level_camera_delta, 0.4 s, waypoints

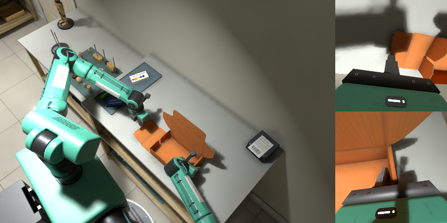R 147 1351 558, 54 77 35, 70 -18 -70, 29. L -139 1319 793, 6 100 -6, 72 -9 -69, 0. Base. Camera 1380, 0 83 55, 100 0 0

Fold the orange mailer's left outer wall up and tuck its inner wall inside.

R500506500501501498499 L491543508476500474501 B500500500
